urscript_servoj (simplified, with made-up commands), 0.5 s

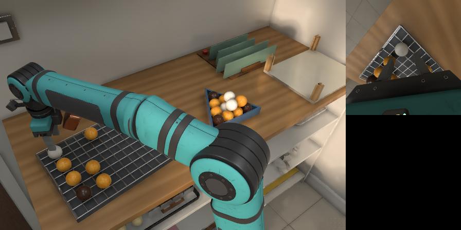R joints -29 10 89 -1 81 143, 677 333 93, 1 -1 -100, 91 -41 1, 53. Camera -27 336 781, 62 -38 -69, -51 -86 2
servoj([-0.5000, 0.1735, 1.5482, -0.0149, 1.4153, 2.4979])
rq_move(133)

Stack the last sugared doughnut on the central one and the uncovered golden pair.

servoj([-0.5106, 0.1860, 1.5506, -0.0100, 1.3974, 2.5073])
